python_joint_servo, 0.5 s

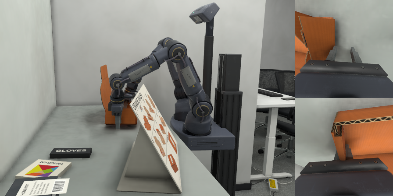R joints -36 28 -19 110 -30 36 46, 472 -105 20, 32 -2 -95, 9 100 0, 10. L joints -3 28 -14 87 -1 65 -13, 494 259 41, -2 -21 -98, 9 97 -21, 44. Torso joints 370. Base. Camera 453 1565 422, -8 -98 -19, -100 8 1
right.servo_j([-0.634, 0.496, -0.327, 1.924, -0.530, 0.622, 0.805])
right.gripper.move(0.010)
left.servo_j([-0.061, 0.497, -0.248, 1.523, -0.024, 1.132, -0.234])
left.gripper.move(0.044)
torso.move(0.370)
base.move(0.000, 0.000, 0.000)

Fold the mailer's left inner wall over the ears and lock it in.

right.servo_j([-0.654, 0.510, -0.355, 1.953, -0.568, 0.563, 0.848])
right.gripper.move(0.009)
left.servo_j([0.052, 0.491, -0.149, 1.478, 0.216, 1.262, -0.347])
torso.move(0.369)
